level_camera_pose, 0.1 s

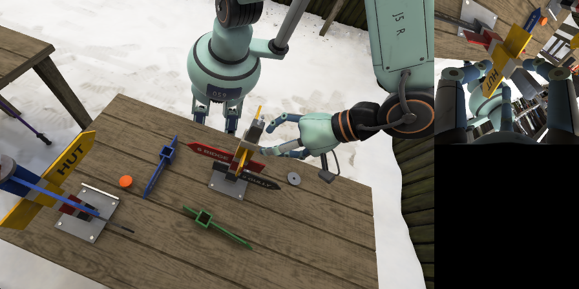R 193 403 249, -53 83 20, -76 -56 31, 57, tips 0 -35 147, 33 19 147, -33 18 147. Base. Camera 727, 11 86 50, 99 -13 0
R548601312447583520424444531057t500500500i500500500m500500500 B500500500

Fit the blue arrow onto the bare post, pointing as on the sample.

R547599300458588522420453536059t500497500
